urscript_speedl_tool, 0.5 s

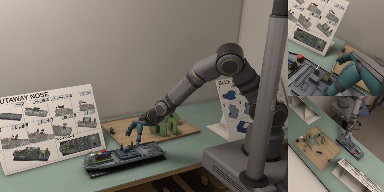R -36 618 1172, -36 92 -17, -45 -1 89, 81, tips 12 -11 103, 18 89 104, 4 90 105. Base. Camera 710, 1 34 94, 100 -2 0

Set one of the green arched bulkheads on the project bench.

speedl(in_tool([-0.064, 0.056, -0.058, -0.09, -0.12, 0.25]), a=5)
rq_move(124)
set_thumb([0.000, 0.050, 0.001])
set_index([0.000, -0.044, 0.000])
set_middle([0.000, -0.044, 0.000])
set_base([0.000, 0.000, 0.000])
